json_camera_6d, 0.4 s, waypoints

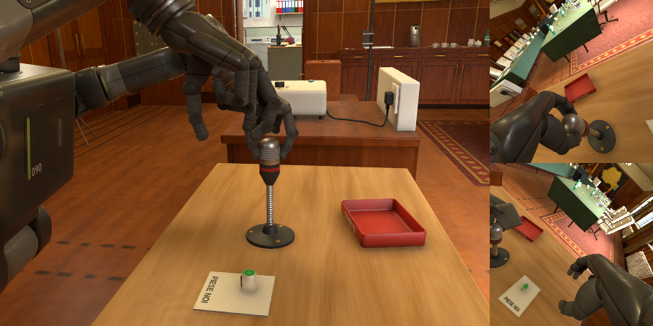R -19 -41 503, 2 95 30, 100 -2 -2, 50, tips 15 15 124, 24 79 125, 6 79 125, -10 40 66, -21 39 60. L 46 -22 762, 3 95 30, -98 8 -17, 30, tips 13 -23 124, 24 -68 125, 6 -68 125, -10 -42 56, -22 -42 51. Base. Camera 1187, -3 -95 -30
{"right": {"position": [-0.019, -0.041, 0.503], "rotation": [0.008, -0.304, 0.953, 1.000, -0.021, -0.015], "gripper": 0.050, "thumb": [0.015, 0.015, 0.124], "index": [0.024, 0.079, 0.125], "middle": [0.006, 0.079, 0.125], "ring": [-0.010, 0.040, 0.066], "little": [-0.021, 0.039, 0.060]}, "left": {"position": [0.046, -0.022, 0.762], "rotation": [0.185, 0.288, -0.940, -0.982, 0.079, -0.169], "gripper": 0.030, "thumb": [0.013, -0.023, 0.124], "index": [0.024, -0.068, 0.125], "middle": [0.006, -0.068, 0.125], "ring": [-0.010, -0.042, 0.056], "little": [-0.022, -0.042, 0.051]}, "base": [0.000, 0.000, 0.000]}

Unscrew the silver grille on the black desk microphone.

{"right": {"position": [-0.019, -0.040, 0.502], "rotation": [0.008, -0.305, 0.952, 1.000, -0.021, -0.015], "gripper": 0.050, "thumb": [0.015, 0.015, 0.124], "index": [0.024, 0.080, 0.125], "middle": [0.006, 0.079, 0.125], "ring": [-0.011, 0.040, 0.066], "little": [-0.021, 0.038, 0.060]}, "left": {"position": [0.046, -0.022, 0.761], "rotation": [0.900, 0.111, -0.422, -0.436, 0.285, -0.854], "gripper": 0.015, "thumb": [0.021, -0.062, 0.109], "index": [0.021, -0.049, 0.118], "middle": [0.006, -0.050, 0.118], "ring": [-0.011, -0.042, 0.056], "little": [-0.021, -0.042, 0.051]}, "base": [0.000, 0.000, 0.000]}
